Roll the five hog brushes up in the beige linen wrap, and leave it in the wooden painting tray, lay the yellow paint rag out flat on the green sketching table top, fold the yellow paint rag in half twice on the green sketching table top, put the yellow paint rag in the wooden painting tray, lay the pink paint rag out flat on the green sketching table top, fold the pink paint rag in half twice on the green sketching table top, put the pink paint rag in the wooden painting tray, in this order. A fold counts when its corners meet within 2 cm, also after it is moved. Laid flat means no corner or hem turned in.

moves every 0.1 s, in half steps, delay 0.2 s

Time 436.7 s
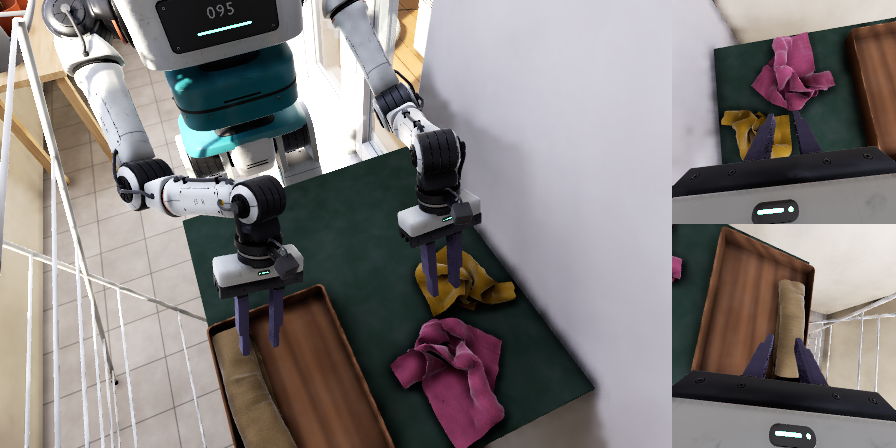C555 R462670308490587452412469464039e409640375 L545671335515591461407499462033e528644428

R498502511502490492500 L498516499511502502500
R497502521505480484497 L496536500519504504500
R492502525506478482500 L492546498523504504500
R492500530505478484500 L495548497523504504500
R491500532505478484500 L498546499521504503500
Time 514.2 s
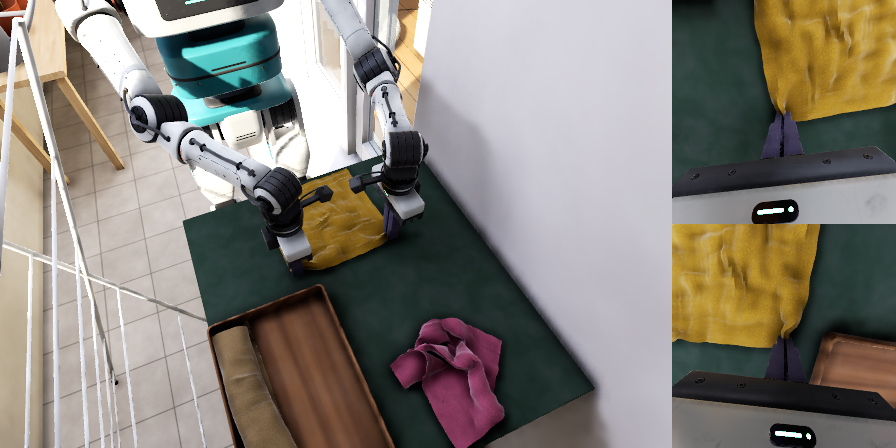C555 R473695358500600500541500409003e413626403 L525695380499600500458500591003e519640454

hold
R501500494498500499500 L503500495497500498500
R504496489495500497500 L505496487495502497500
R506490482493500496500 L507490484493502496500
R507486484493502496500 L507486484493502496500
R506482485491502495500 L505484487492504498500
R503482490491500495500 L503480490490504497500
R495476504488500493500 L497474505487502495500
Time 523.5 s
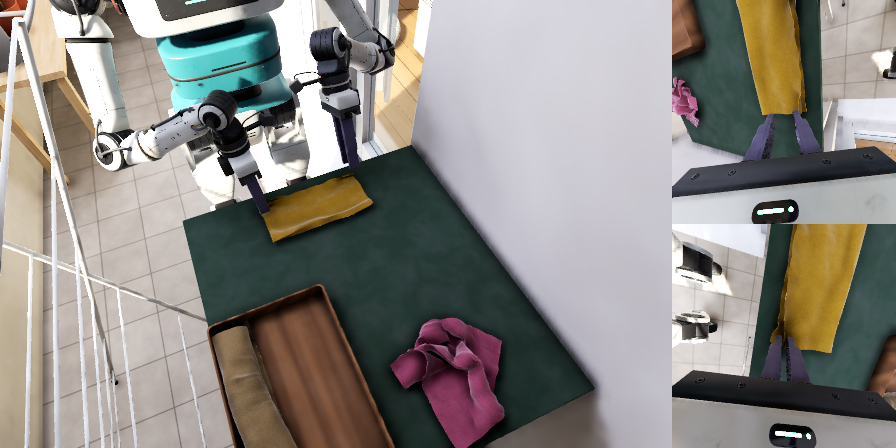C555 R451693399517597485542479412002e373661419 L504679421517590459464544582034e523660503

hold
hold
R500500500500500500504
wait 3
R501500503495500497500
R500498504491500495500
R498498508489500496500
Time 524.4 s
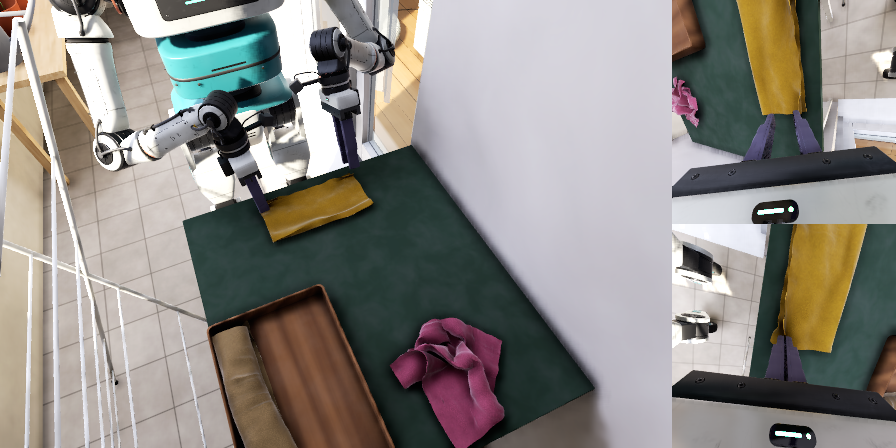C555 R451693399518597484542478412002e373661419 L504679421517590459464544582034e523660503

R497498510490500497500
R496498511490500497500
R496498514489500496500
R497498512489500496500
R498498511490500497500
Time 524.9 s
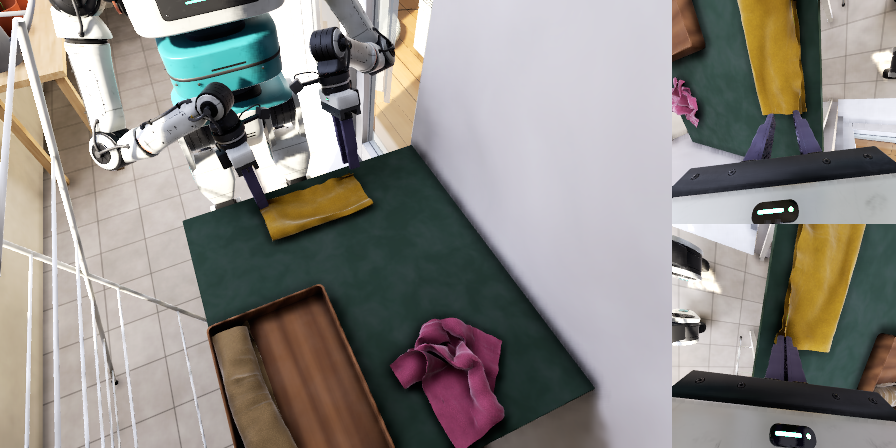C555 R450693402522594475541468415002e369662421 L504679421517590460464544582034e523660503

hold
R499500502498500499500
hold
hold
hold
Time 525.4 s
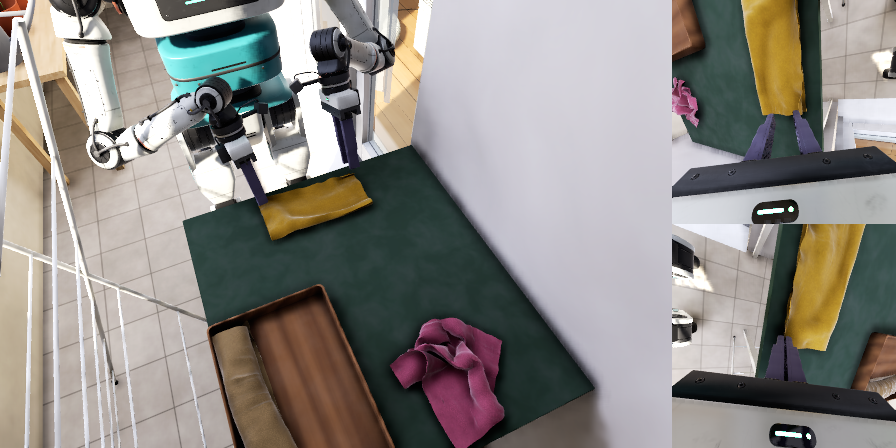C555 R450692404524592469540462417002e367663423 L504679421517590459464544582034e523660503

R500500500500500500510
R500500500500500500506
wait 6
R500498500500500500506
hold
hold
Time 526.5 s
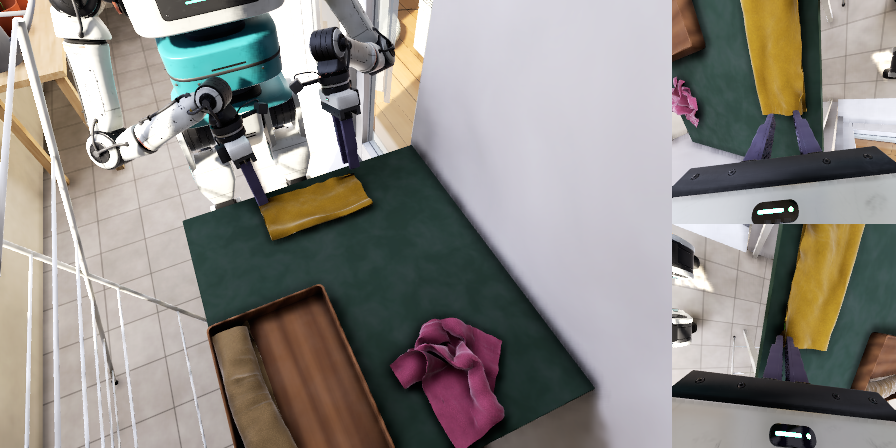C555 R450692404524592469540462417006e367663423 L504679421517590459464544582034e523660503

hold
hold
hold
R500496500498500499500 L500502500
R499488502494500499500 L502504497
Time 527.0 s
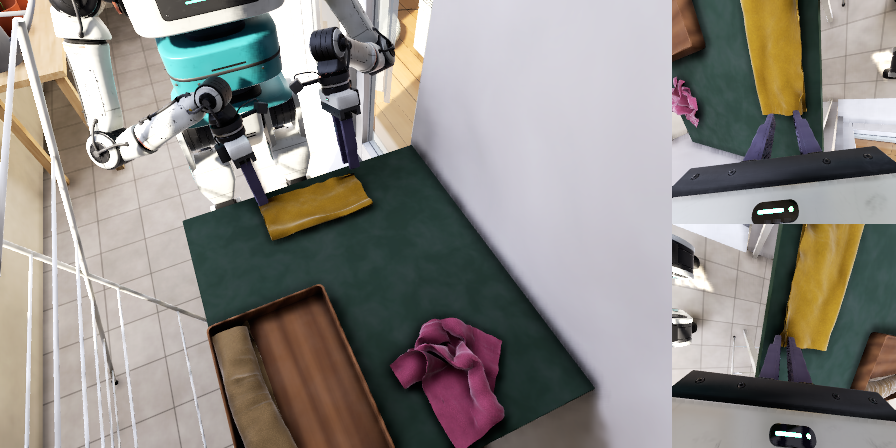C555 R450692404524592469540462417012e367663423 L504679421517590459464544582034e523660503

R498482503489500498500 L505510491
R500480504488502497500 L508516486
R502486497489502498500 L509518485
R507492484494500499500 L508518486e493504503
R510498471496500500500 L505518487
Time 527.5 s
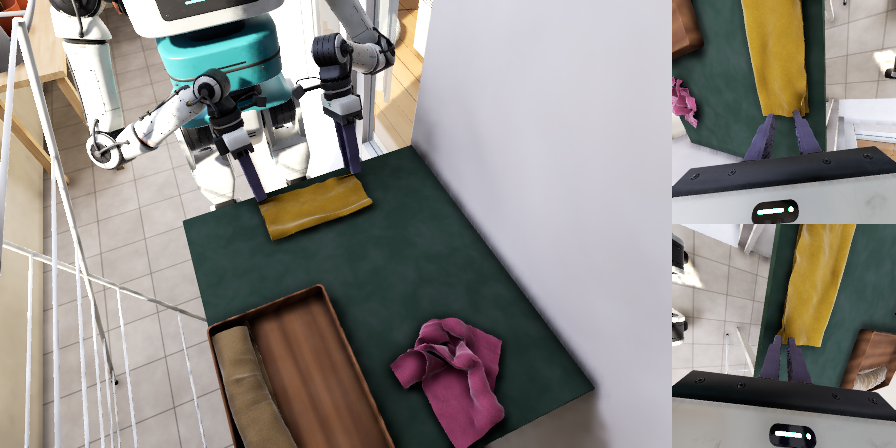C555 R450688404525589462539455420012e367663423 L505682418517590460464544582034e523660503

R512500468496502500500 L503520490
R511502474496502500500 L501520494
R506508485 L503520495
R501514494 L501518494
R499516497 L500514496
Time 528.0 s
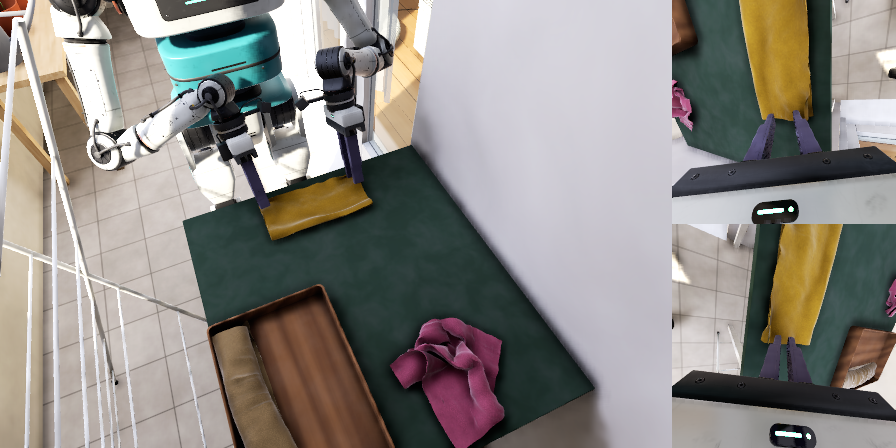C555 R453688397525587458538451421012e368662421 L506687416517590460464544582034e522661504

R499512502 L500510500
R500508504 L499506506
R498504508 L497502510
R494502510 L493500512
R493500512 L493500516
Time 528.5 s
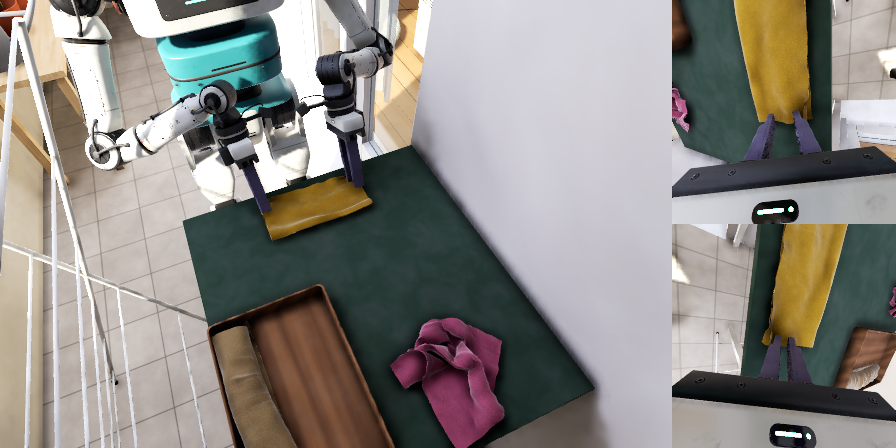C555 R453691398525587458538451421012e367662422 L506690416517590460464544582034e522661506

R495500513 L493502516
R496502514 L495504516
R496506511 L495506513
R496506507 L497506510
hold
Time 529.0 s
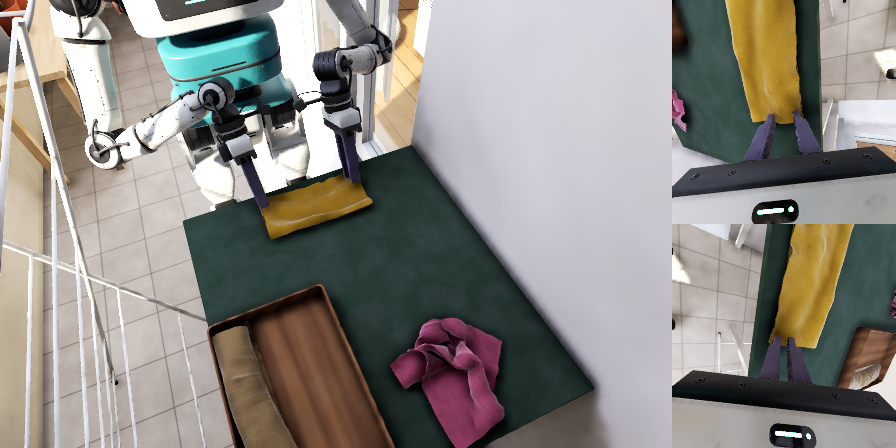C555 R451692401525587458538451421012e366663423 L505691420517590459464544582034e522661509

R500502500
hold
L500500500
R500500500
R500496500 L500496500
R500486500 L500486500
R500478500 L500478500
R502474501 L499474502
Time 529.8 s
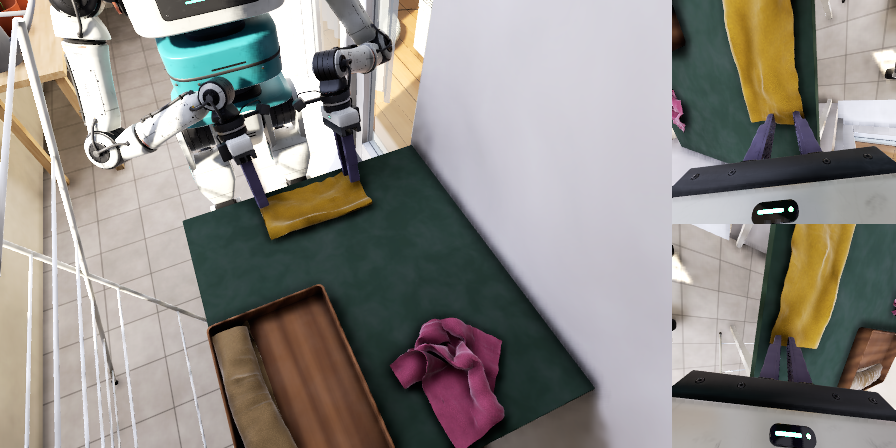C555 R451692402525587458538451421012e365663424 L504691421517590460464544582034e522661511

R501478503 L499476502
R499488502
R500496500
hold
hold
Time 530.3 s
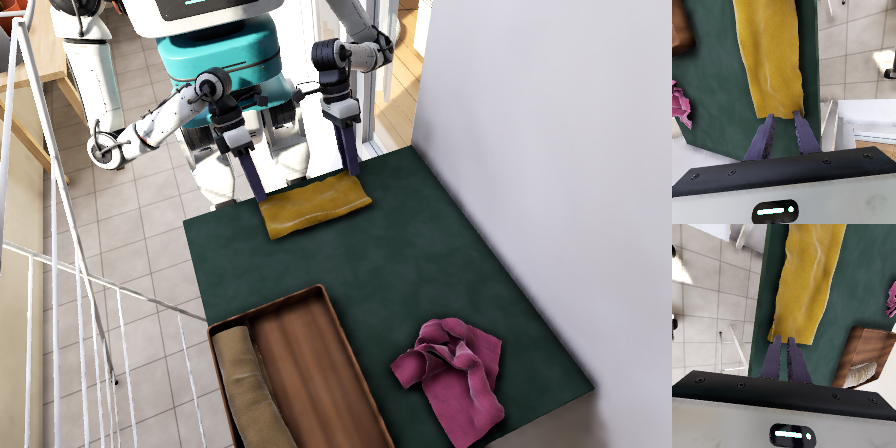C555 R451687402525587458538451421012e368663422 L504686421517590459464544582034e522661508

R493488489504508489507 L493496491501514498503
R484478476507518476513 L484490484503528495500
R477476472509522473500 L482486480504534493500
R476480474509524473514 L480484479504534493505
R478488475509524477500 L478484475503534495500
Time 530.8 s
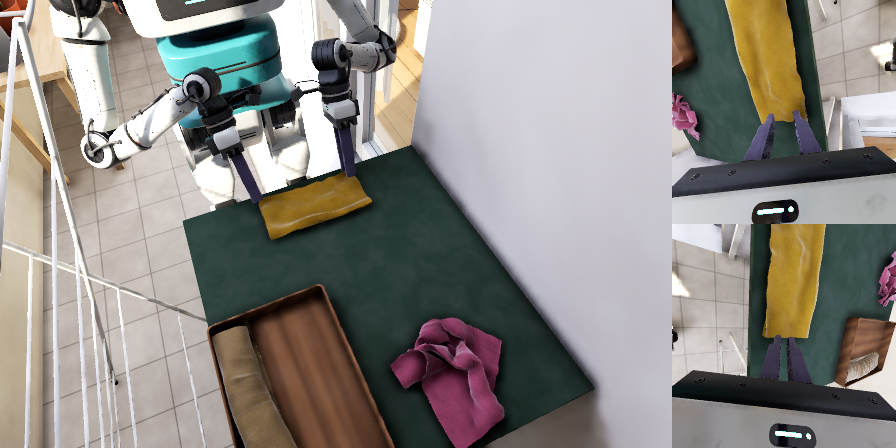C555 R449684399530586459528451418012e363663423 L503685419514590459474544586034e524660506

R477494480513522482500 L476482474503534495500
R476498481515522483500 L473484475506534494500e501494459
R475500483515524483503 L471486474504534493503e498494457
R477498484513524482500 L469490474503534495500
R477498484513522482500 L469494477503534495500
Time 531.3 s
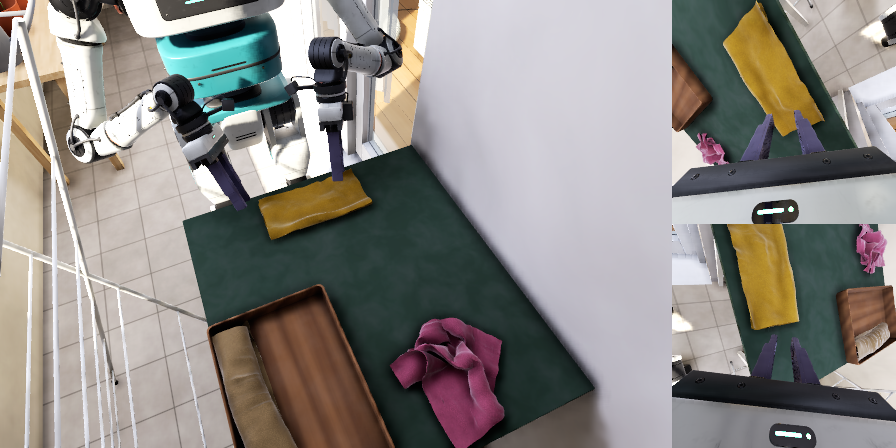C555 R443681393539583461500457410026e353663429 L497680413506591459506540591039e527657495

R477500484515522483500 L465498477505534491500
R477500484515522483500 L460502477506534490500
R479500485514524485500 L455504473508534491500
R480498486514524485503 L451506473508534491500
R482498487513522482500 L447506471506536490500
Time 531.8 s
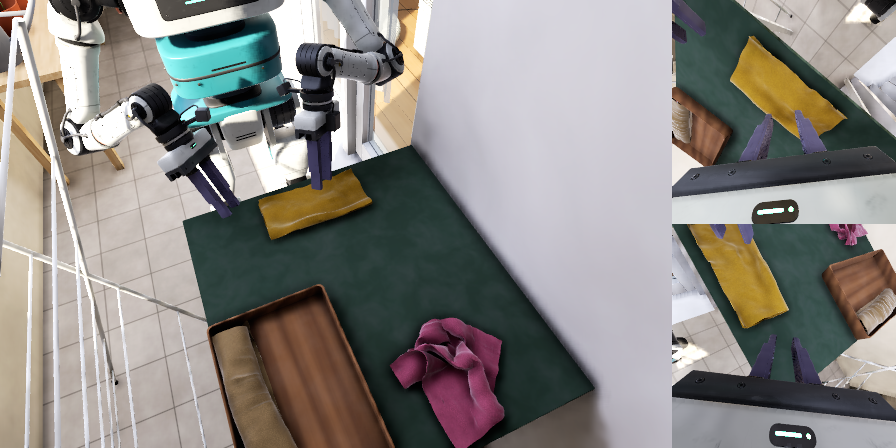C555 R435681388544582463471474408029e345664435 L486679405500593463541533585042e526654483

R479500488513522482504 L445508472505536491500
R481498489515522483500 L444510474505534491500
R486498489515524483500 L445510475506534490500e466490452
R487500490515524483500 L447510476506536490500e465488454
R489500491514520485500 L451512478508536491500
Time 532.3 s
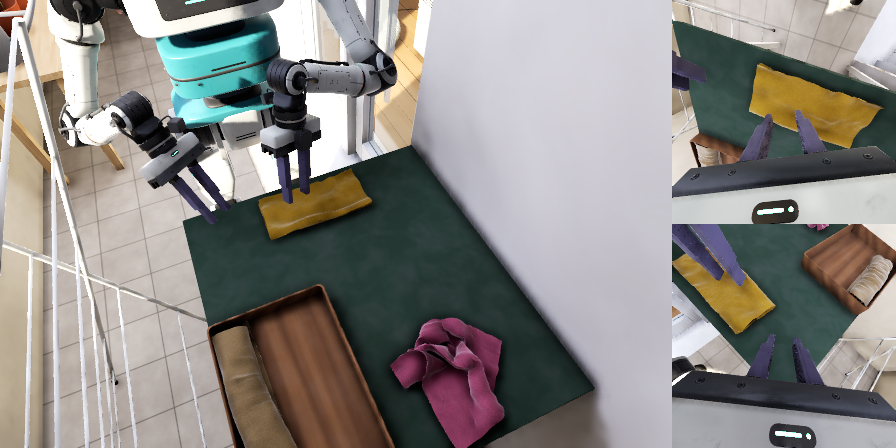C555 R430680385550579464449493414033e342665443 L471682398498595470570523568042e520651468

R494498494508512491500 L457512482508534491500
R498500499 L464514486508532491500
L468518491510524492500
L471522494513514494500
L479524497515508495500
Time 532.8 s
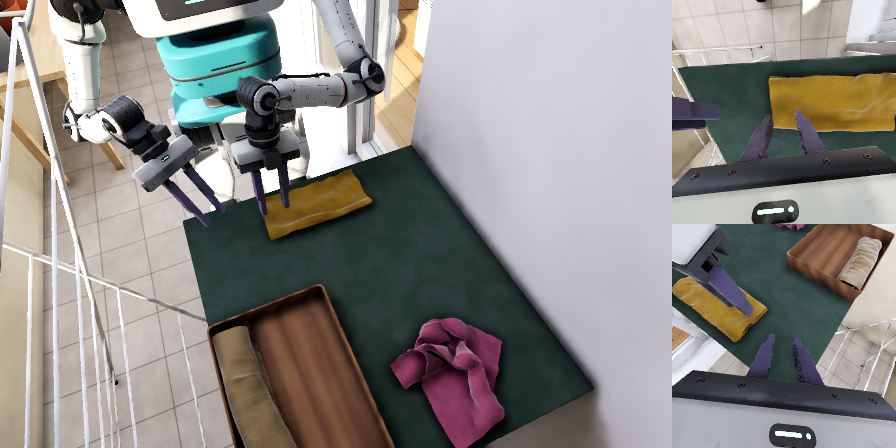C555 R429680384552577464438505421033e342666448 L460685393499597478588512545042e512646456

L487526499515506495500
L493526500512504495500
L499526502508502498500
L501522503505500499500
L501516503505500499500
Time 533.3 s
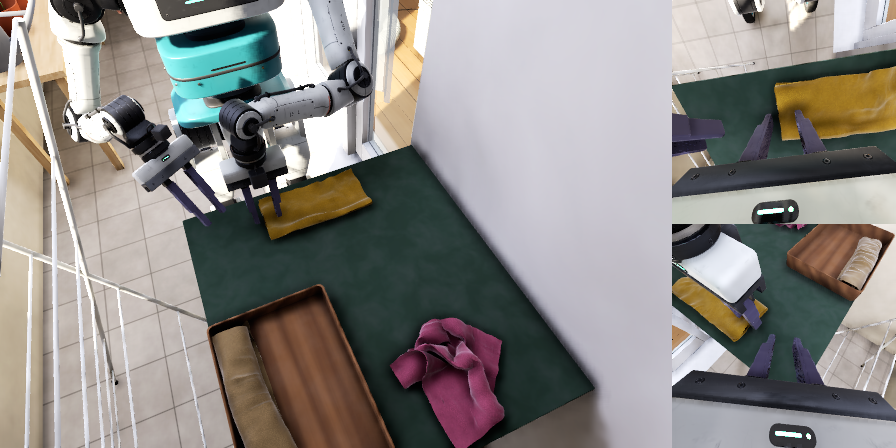C555 R429680384552577463438504421033e342666448 L455692392503600491593500538042e504644450

L500508500
hold
hold
L500502500500500500496
hold
L502502501500500500494
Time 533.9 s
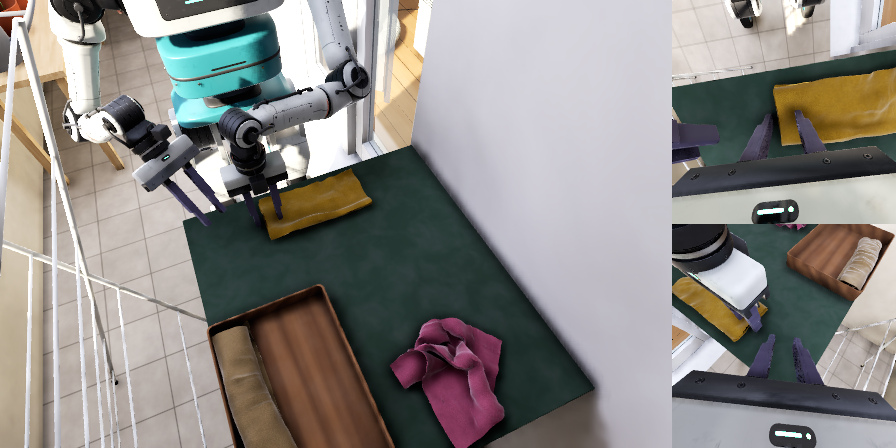C555 R429680384552577463438504421033e342666448 L455695393504600495593498538042e503644449

L503502502
L503502502500500500494
L506502501
L506502501500500500495
L508502502
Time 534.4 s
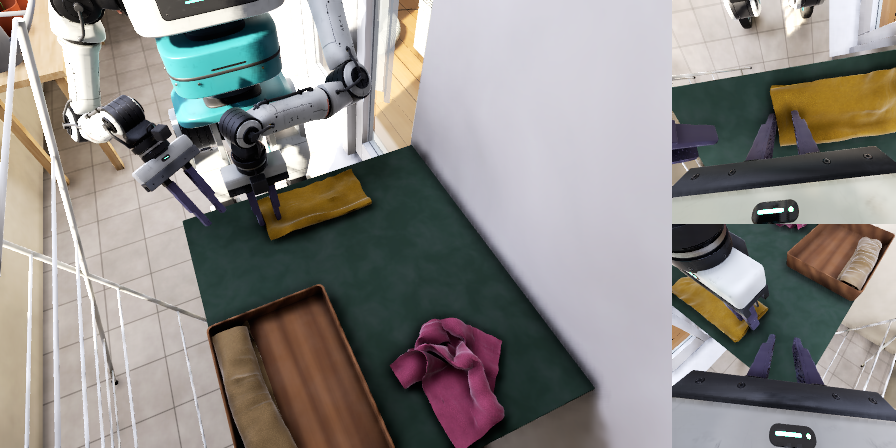C555 R429680384552577463438504421033e342666448 L456695393504600495593498538030e503644449

L507502504499498502496
L507502504
L508502502500500500495
L508502502
hold
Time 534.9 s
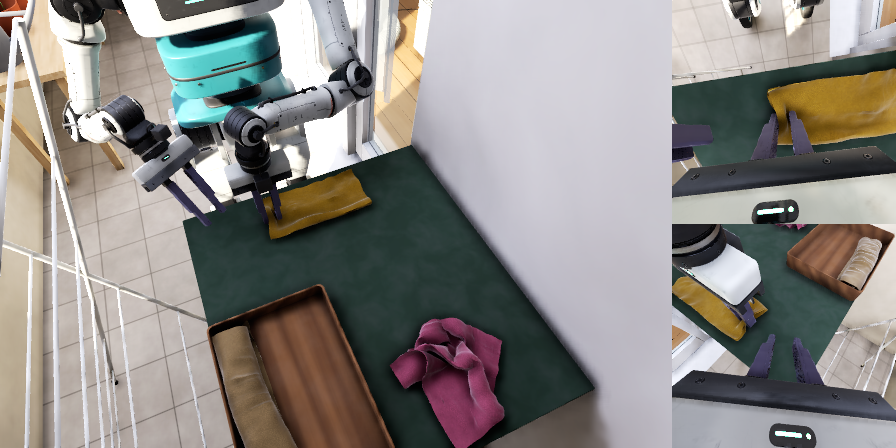C555 R429680384552577463438504421033e342666448 L457695393504600494592499538021e505644450

L503502502
L503502502500500500496
hold
hold
L502502501500500500496
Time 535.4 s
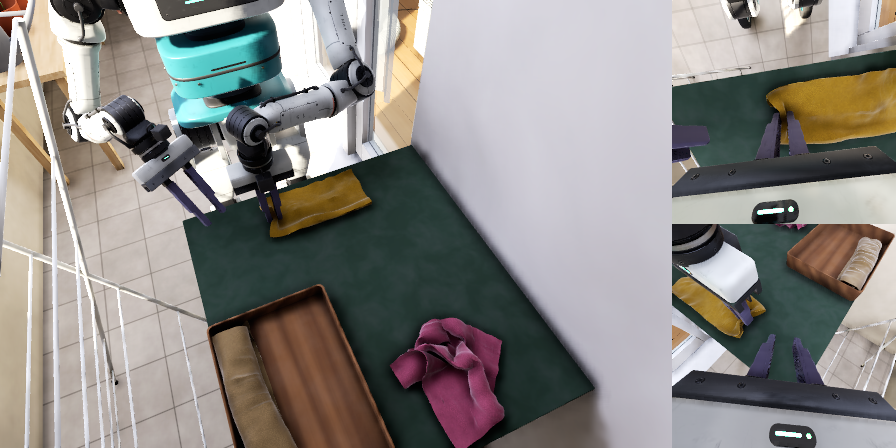C555 R429680384552577463438504421033e342666448 L458695394504600495592498538013e505644451

hold
hold
hold
L502502501500500500496
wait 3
L503494499497500501500
L504486500495500504500
L504478500496500507500
